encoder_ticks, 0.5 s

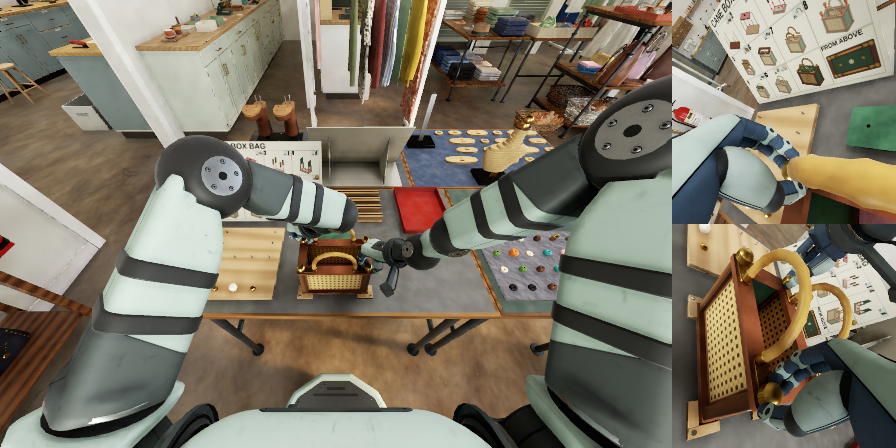R joints 141 8 12 131 -9 18 -41, 425 -90 145, 0 -1 -100, 75 66 0, 17, tips 12 24 105, 20 54 105, 5 54 105, -8 34 55. L joints 123 -10 42 94 68 -10 55, 515 91 146, 0 0 -100, -62 -78 0, 16, tips 13 -26 104, 20 -54 105, 5 -56 105, -8 -34 54. Torso joints 745. Base. Head 0 50. Camera 132 -2 681, 64 0 -77, 0 -100 0
3649,2134,2187,3536,1942,2255,1586,17,12,24,105,20,54,105,5,54,105,-8,34,55,3444,1932,2525,3115,2822,1936,2669,16,13,-26,104,20,-54,105,5,-56,105,-8,-34,54,745,0,0,2048,2047,2621

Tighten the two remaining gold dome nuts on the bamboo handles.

3644,2070,2361,3573,2299,2356,2101,1,13,37,101,19,48,104,5,50,103,-8,34,51,3498,2023,2496,3273,2658,2133,2439,0,14,-43,98,19,-44,102,5,-46,101,-8,-34,50,746,0,0,2048,2049,2621
